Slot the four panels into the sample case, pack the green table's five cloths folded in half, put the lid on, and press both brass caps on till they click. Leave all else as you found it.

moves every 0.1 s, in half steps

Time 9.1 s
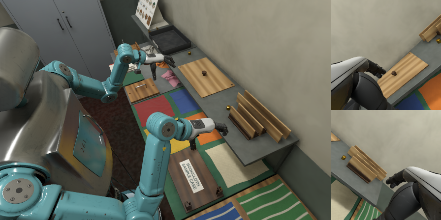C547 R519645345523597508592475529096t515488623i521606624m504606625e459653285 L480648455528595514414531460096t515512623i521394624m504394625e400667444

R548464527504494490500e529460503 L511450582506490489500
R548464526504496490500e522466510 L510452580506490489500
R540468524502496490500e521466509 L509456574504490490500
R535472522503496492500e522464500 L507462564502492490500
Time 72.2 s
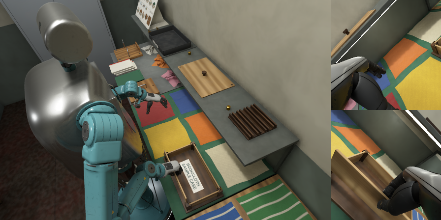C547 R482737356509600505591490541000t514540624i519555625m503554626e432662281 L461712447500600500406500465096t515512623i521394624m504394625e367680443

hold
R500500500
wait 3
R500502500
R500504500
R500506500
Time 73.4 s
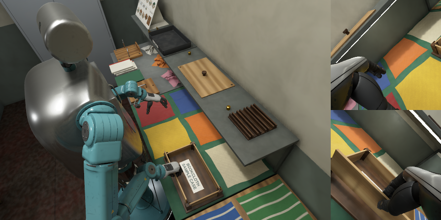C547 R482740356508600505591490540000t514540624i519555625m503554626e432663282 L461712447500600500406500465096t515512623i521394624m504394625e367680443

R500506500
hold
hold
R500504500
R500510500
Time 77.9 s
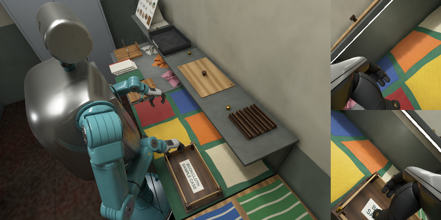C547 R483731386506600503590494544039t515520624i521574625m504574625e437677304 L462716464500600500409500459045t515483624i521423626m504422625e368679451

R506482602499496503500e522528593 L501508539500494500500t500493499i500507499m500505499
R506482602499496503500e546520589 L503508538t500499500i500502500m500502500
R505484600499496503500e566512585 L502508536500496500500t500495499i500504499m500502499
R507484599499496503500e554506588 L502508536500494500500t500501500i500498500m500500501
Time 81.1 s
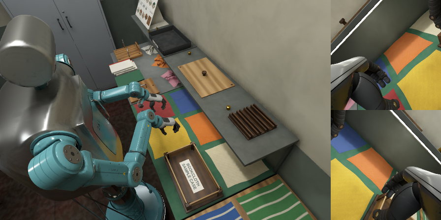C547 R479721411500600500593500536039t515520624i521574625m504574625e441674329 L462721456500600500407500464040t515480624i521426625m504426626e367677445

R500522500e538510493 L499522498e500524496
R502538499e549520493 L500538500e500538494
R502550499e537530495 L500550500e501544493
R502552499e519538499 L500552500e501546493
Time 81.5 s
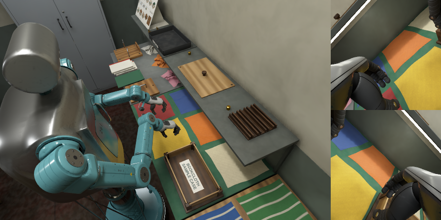C547 R479729411500600500593500536039t515520624i521574625m504574625e449678328 L462729455500600500407500464040t515480624i521426625m504426626e367684443

R498546501e506542500 L500548500e500544496
R497544499e502544499 L500544500e501542497
R500540500e502544499 L500538500e501542497
R500540500e502544499 L500538500e501544497
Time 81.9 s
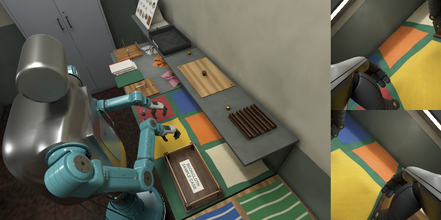C547 R478739411500600500593500536039t515520624i521574625m504574625e450687328 L462738455500600500407500464040t515480624i521426625m504426626e367693443

R500540500e503544501 L500540500e501544497
R500536500e504544500 L500538500e501544497
R502524499e506540500 L500524500e502540499
R502510499 Le502522499
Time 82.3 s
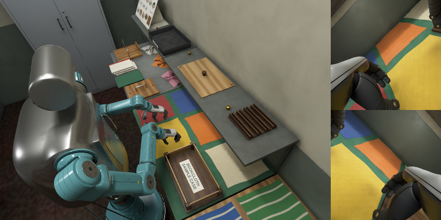C547 R478746411500600500593500536039t515520624i521574625m504574625e451697328 L462746455500600500407500464040t515480624i521426625m504426626e367702442

hold
hold
hold
hold
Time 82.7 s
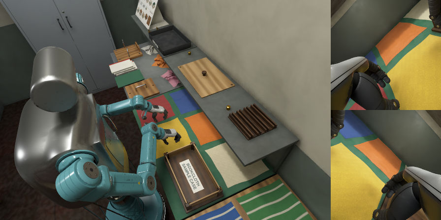C547 R479746411500600500593500536039t515520624i521574625m504574625e451697328 L462746455500600500407500464040t515480624i521426625m504426626e367703442

R502514506 L504516505
R502528510e506494510 L505530507
R502544506e513490510 L502544506
R501552502e512490508 L501552502
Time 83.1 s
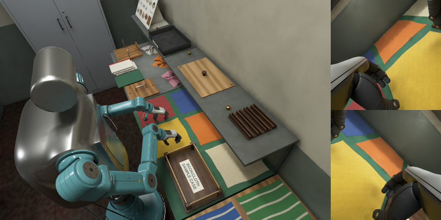C547 R479751412500600500593500536039t515520624i521574625m504574625e452696330 L462751456500600500407500464040t515480624i521426625m504426626e367703442

R500552500e510492509 L500554500
R500546500e511492511 L500548500
R500538500e508494510 L500538500
R500528500e506494508 L500528500
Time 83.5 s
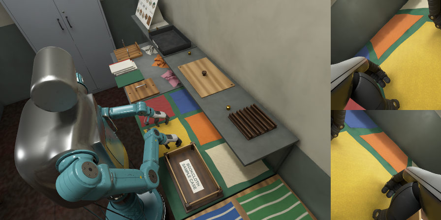C547 R479762412500600500593500536039t515520624i521574625m504574625e454694332 L462762456500600500407500464040t515480624i521426625m504426626e368704440

R500520500e503494507 L500522500
R500516500e503496507 L500516500
hold
hold
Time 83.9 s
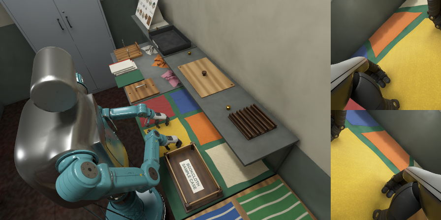C547 R479764412500600500593500536039t514520624i521574625m504574625e455693333 L463764456500600500407500464039t515480624i521426625m504426625e369704439

Rt501500501
Rm501501501
Rt502500501i501500501 L497504499m500499500
R499508498i501500500 L497506499
R499510498e505496502 L497508499
R499510498m500501500
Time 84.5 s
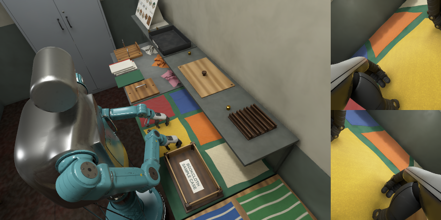C547 R479764412500600500593500536039t514520625i521574625m504574625e456693333 L463765456501600501407501464039t515480624i521426625m504426625e369704439

Rt502499500
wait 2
Rt501505500i500496500m500496500 Lt500496500i500504500m500504500
hold
Rm500495500 Li500504500m500505500
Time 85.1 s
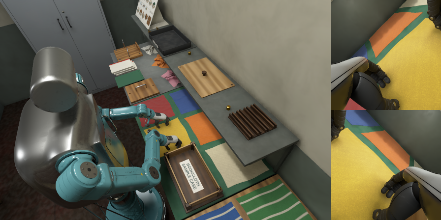C547 R479764412500600500593500536037t514520625i522571625m504573625e456693333 L463765456501600501407501464038t515480624i521427625m504427625e369704439

Rt501501500i500496500m500495500 Lt500495500i500505500m500505500
Ri500496500m500495500 Li500505500m500505500
Ri500496500m500495500 Li500505500m500505500
Ri500496500m500498500 Lt500495500i500506500m500505500
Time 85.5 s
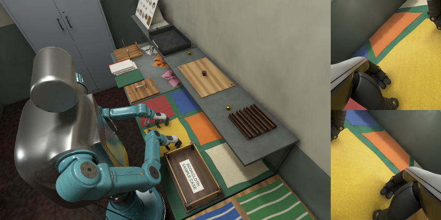C547 R479764412500600500593500536034t514519625i522567625m504570626e456693333 L463764456501600501407501464032t515477624i521430626m504431626e369704439

Ri500496500m500500499 L496508500t500495500i500507500m500506500
Ri500496500 Lt500495500i500507500m500506500
Ri500495500 Lt500495500i500502499m500506499
Lt500495500m500506500
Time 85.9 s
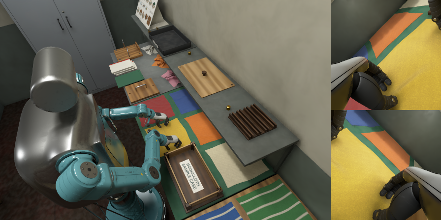C547 R479764412500600500593500536032t514519625i522564626m504569625e456693333 L463764457501600501407501464023t515472625i521432627m504437626e369704439

Ri500494500m500501501 Lt500495500m500506500
Rt502513498i499493498m500498500 Lt500495500m500505500
Rt503524495i499486495m500493499 Lt500494500m500501500
Rt504532490i498480491m500489496 Lt500497499m500502499
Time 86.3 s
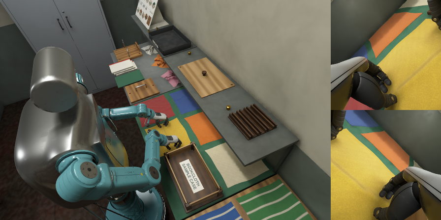C547 R479764412501600501593499536022t515527624i521560625m504568625e456693333 L463764456500600500407501464018t515470625i521433625m504441626e369704439

Ri499482493m500491497 Lt501487496i500508498m500505498
Rt502517494m500493498 Lt503477492i500515496m500509497
Ri500489496 Lt504470488i499519494m501511496
Rt502514495i499487495m500497500 Li499513495
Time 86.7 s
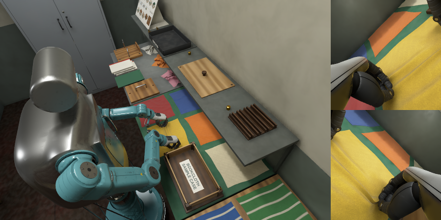C547 R479765412500600501593499536000t515541620i521552623m504558622e456693333 L462765456500600500407500464000t517454621i521444623m504448623e369704439

Rt502515495i499486495m500496500 Lm500505497
Rt503516494i499485494 Li500510496m500504498
Rt503517493i499484494m500495499
Rt502518492i497484493m500495498
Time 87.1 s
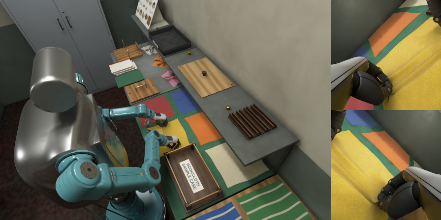C547 R479764412501600501593499536000t516541621i522551624m504556623e456693333 L463765456500600500406500465000t517450619i521443623m504452621e369704439

Ri498484493 Lt501487494i499512496
Rt504519492i499483492m501495498 Lm500503499
Ri497486494 Li499513495
Rt505519492i499485493 Lt501486493
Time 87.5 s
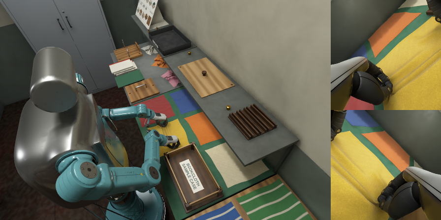C547 R479764412500600501593499536000t513541621i521548624m505553622e456693333 L463765456500600500406500465000t517450620i521443624m504453621e369704439

Rt505520492i499485493m500496499 Lm500503499
Rm500496499
Ri499488494m500495499
Rt506516493i499487494 Li498513494
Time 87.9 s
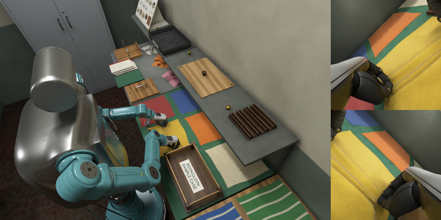C547 R479765412500600501593499536000t511546620i520544623m504553623e456693333 L463765456500600500406500465000t517450620i522443624m504454621e369704439

Rt504496504i501503502m500500502
Rm500499502
Rm500498502
Rt504500502m500497501
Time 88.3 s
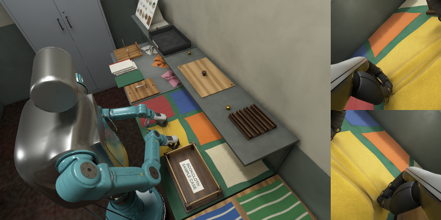C547 R479764412501600501593499536000t511545623i521547625m504552625e456693333 L463765456500600500406500465000t517450620i521443624m504454621e369704439

Rt504501502m500496501
Rt504502501m500495500
Rt504503501
R498510496t505509496i499492497m500495497 L498504505
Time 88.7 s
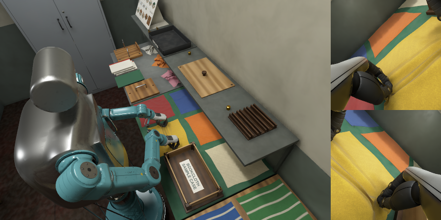C547 R479764412501600501593499536000t511545625i521548625m504551626e456693333 L463765456501600500406500465000t517450620i521443624m504454621e369704439

R498506496t506520491i498485493m501492495 L498500505
R498502496t507530486i497480490m501487493e508494499 L498494505
R498494496t507528487 L497488503
R499486498i497483491 L499484503t502486493
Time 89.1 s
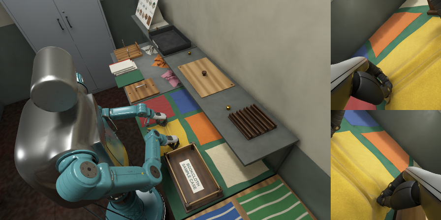C547 R479764412500600500593500536000t512548624i521545624m507553627e458692333 L462764456500600500407500464000t516449619i520443624m504455621e368704439

R500478500 L500480500
R500474500 L500474500
R501472502t506527487 L500472500t499512505i501497501m500495504
R500472500 L500470500t499508505i501500501m500498504
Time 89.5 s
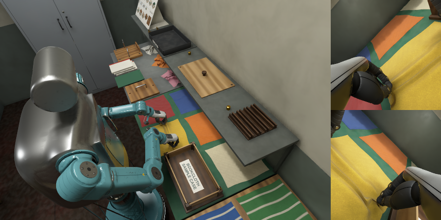C547 R479758412500600500593500536000t512547624i521545624m507554627e459691332 L462758456500600500407500464000t516450620i521442624m504454622e368704440

R500472500 L500472500m500495504
R500478500t503496501i500505502m497497498 L500480500i500503501
L500490500i500504501
R500498500 Li500504500
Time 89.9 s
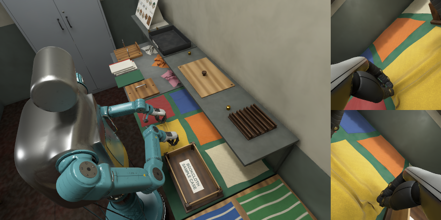C547 R479754412500600500593500536000t512545624i521548625m505554627e460691331 L462754456500600500407500464000t516456624i521443626m504450625e367703441

Rt503497500i500503501 Li500506500
Rt503499500m499498499 Lt500494498i499506498m500502499
R500500500i501502501 L500500500t500489496i499509497m500504498
Rt502500500m500498499 Lt500496499i499503498m500501499
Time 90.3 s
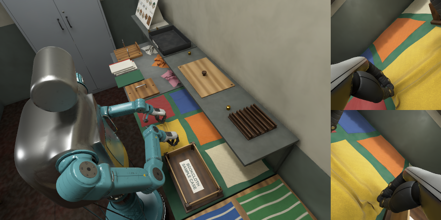C547 R479754412500600500593500536000t512545624i522548625m503553627e461691331 L462754456500600500407500464000t515456624i521447626m504451625e367703441

Li500502499
Rm500497499 Lt500498499
Rt502500499
hold
Rt502499500
Rt502501500i501501500
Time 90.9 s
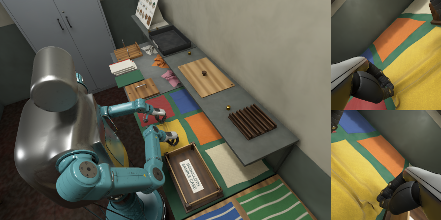C547 R479754412500600500593500536000t512544623i522549625m503552626e461691331 L462754456500600500407500464000t515456624i521446626m504450625e367703441

hold
Rt501497501i501504501m500503500 Lt500502501i500499500m500496501
R501500502t501481502i501519503m500517502 L502500499t499518502i500487501m500481502
Rt500464502i502533503m498532501 Lt500531502i500475501m500469503
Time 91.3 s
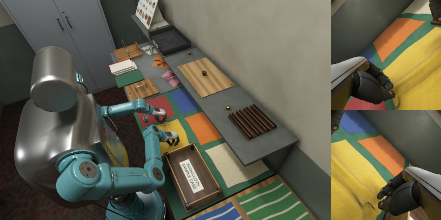C547 R479754412500600500593500536010t513535625i524559627m503561627e461691331 L462754456500600500407500464010t515464625i521440626m504440626e367703441

Rt501469500i500531500m501532499 L502500499t500534500i499473500m500471500
R503500501t501476499i499518499 L502500499t500524499i500480499
Ri498511498 Li500488499m500489498
R501502502i498506498 L502502499
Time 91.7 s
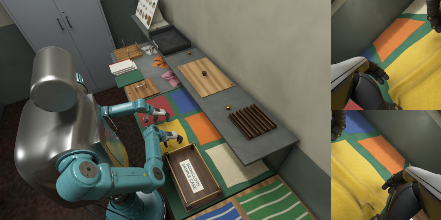C547 R479754412500600500593500536066t514506624i523586627m504588626e461691331 L463754456500600500407500464064t515493625i521414626m504414626e368703441

R501504502t501498500 L503504501
R501506502t501500500 L503506501
R501508502t501501500i499500500 L502506499
R500508500 L502508499
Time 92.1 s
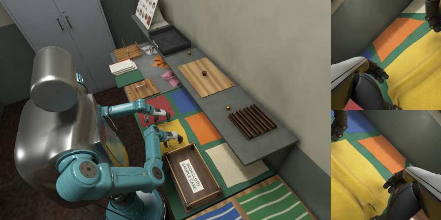C547 R480755413500600500593500536068t515505624i522588625m504588626e460691332 L463755456500600500407500464067t515494625i521413626m504412626e368703441

R502508499 L502510499
R503510501 L502510499
R501512502 L502510499
R501512502 L503512501
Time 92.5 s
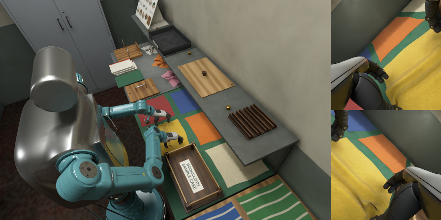C547 R480757413500600500593500536067t515506624i521588626m504588626e459691332 L464757456500600500407500464067t515494625i521413626m504412626e369704440

R501512502e503496507 L503514501
R501514502e506492508 L502514499
R501514502e506492508 L502516499
R503516501e501496508 L503516501
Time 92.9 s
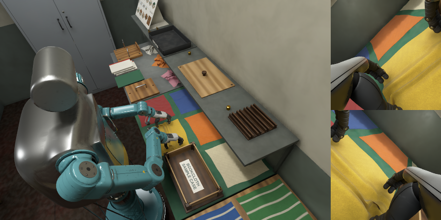C547 R480760413500600500593500536067t515506624i521588626m504588626e460690334 L464761456500600500407500464067t515494625i521413626m504412626e370704440

R503516501 L503516501
R503514501 L503514501
R501512502 L502512499
R501512502 L502512499
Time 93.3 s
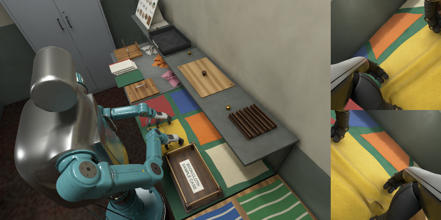C547 R480763414500600500593500536067t515506624i521588626m504588626e459690335 L465764456500600500407500464067t515494625i521413626m504412626e371704439

R500510500 L502512499
R500506500 L500508500
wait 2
Rt500501500m500499500 Lm500501500
Rt500507500i500495500m500494500 Lt501491500i500505500m500503500
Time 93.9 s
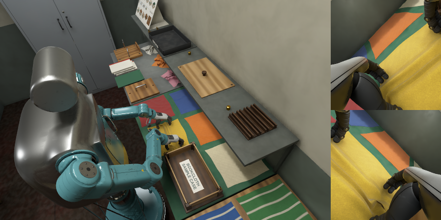C547 R481764414501600500593499536067t515506624i521588626m504588625e458690336 L465765456500600501407500464067t515494625i521413626m504413625e371704439

Rt500512500i500489500m500488500 Lt501481498i499512499m500507499
Rt500512500i500489500 Lt502471496i499519498m500511499
Rt500511500i500488500m500488500 Lt502472494i499519497m500514498
Rt501510500i500493500m500488500 Lt502477494i500518497m500515498
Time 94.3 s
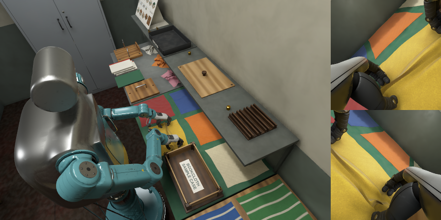C547 R481764414501600500593499536046t515516624i521576626m504579626e458690336 L465765456500600500407500464028t516469622i520430624m504422624e371704439

R499504498t501509500i500494500m500494500 L500502500t501484495i500514497m500514498
Rt500503500i500496500m500494499 Lt500489497i500511498m500512499
Rt500503500m500499499 Lt498518506i501492503m500498502
Rt500506499i500495499m500495499 Lt498512505i500495502m500496502
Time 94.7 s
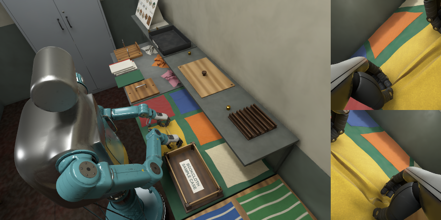C547 R481764414501600500593499536034t515522624i521570626m504572625e458690336 L465765456500600500407500464005t517458619i521440623m504436623e371704439

Rt501516496i500488497m501493498 Lt499502502i500501500m500499501
Rt502523493i499484495m501490497 Lt500492498i500505499
Rt502518495i499489497m500493498 Lt500495499i500503500m500501500
Rt500505499i500496500m500497500 Lt500501501i500500501
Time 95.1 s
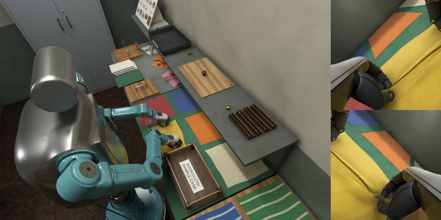C547 R481765414500600500593500536005t516540620i520557622m505563623e458690336 L465765456500600500407500464008t516461621i521441623m504434624e371704439

Rt499496502i500501501 Lt499514503i500490502m500497502
Rt499493503i500503502m500501502 Lm500496502
Rm500500501 Li501490502m500496502
Rt500495502 Lt500505501i501493501
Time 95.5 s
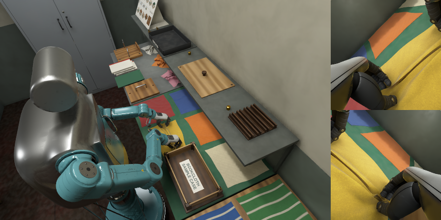C547 R480765414500600500593500536011t515535623i520559624m504563624e458690336 L465765456500600500407500464025t515473624i521434625m504433625e371704439

L500500500t500504501i501494501m500496502
Rm500499501 Lm500496501
Ri501500500 Li500496500m500496501
Rm500499500 Lt500500499
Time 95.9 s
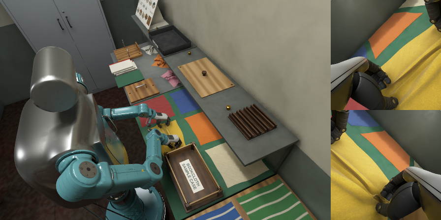C547 R481764414500600500593500536013t516533623i521560624m504562625e458690336 L465764456500600500407500464032t515476625i522428626m504431625e371704439

Li500499500
hold
Lt500499500i500501500
Rt500498501i500501501 Li499502500
Rt500505499i499496500m500498500 L503504501
R500504500t501514495i499490497m500495498 L503506501i499503500
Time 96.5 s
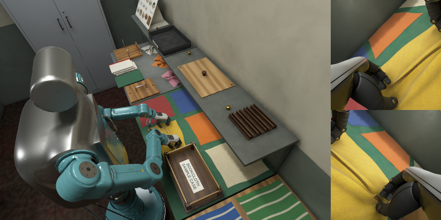C547 R481764414500600500593500536010t516535623i521559625m504561625e458690336 L465764456500600500407500464030t515475624i521430625m504431625e371704439

Rt502524490i499484493m500491496 L503508501i500502500
Rt502521491i499485493m500491497 Li500502500
Rm500493498
hold
Rt503519492i500485494m500493497
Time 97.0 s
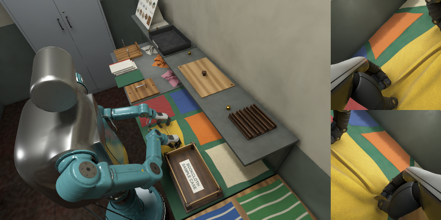C547 R480765414500600500593500536001t515541622i520556624m504558624e458690336 L465765456500600500407501464029t515476624i521431625m504431625e372704439

Lt501499500m500496501
Ri500484494
Rt503520491m501492497
R500504500
Ri500483493
hold
Rt503521491
Rm500492497 Li501500500
hold
Ri502483493
Rt504522490 L498506501
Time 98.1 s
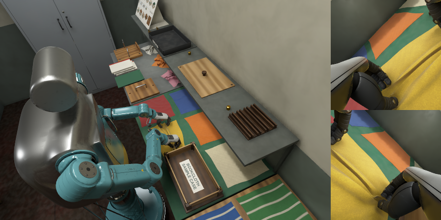C547 R480765414500600500593499536001t515540622i519556625m504557625e458690336 L465765456500600500407501464030t515476624i521431625m504431625e372704439

Ri501482492m501492496 Lt501498500
Rm501491496 Lm499498501
Rt502523490i495484493
Ri492488495
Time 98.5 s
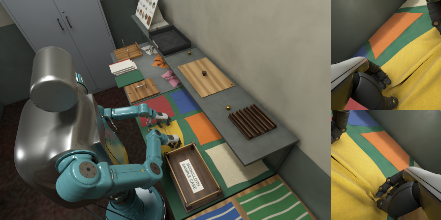C547 R480764414500600500593499536000t516540622i527552624m504556625e458690336 L465765456500600500407500464030t515475625i522431625m504430625e372704439

Ri493487494
Rt505523490i498484493 Li499501500
Rt505524490m500491496
hold
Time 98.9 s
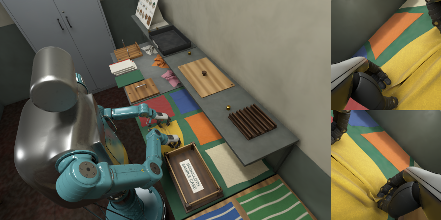C547 R480764414500600500593499536000t515540623i526551624m504556625e458690336 L465764456500600500407500464029t515475625i521431625m504431625e372704439

Ri493487494m501490496 L498506501t500499500
Rt504525489m501490496
Ri494486494 Lm500499501
Rt506525489i499484493
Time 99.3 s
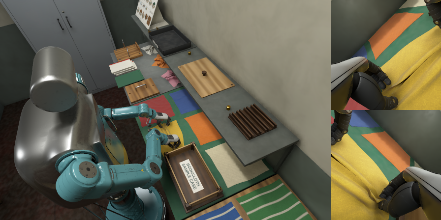C547 R480764414500600501593500536000t512540623i520552624m504556625e458690336 L465764456500600500407500464029t515475625i521431625m504431625e372704439

Ri499484492
Ri499484492m501490495 Lm501499501
Lt500499499i500499500
Rt506526488
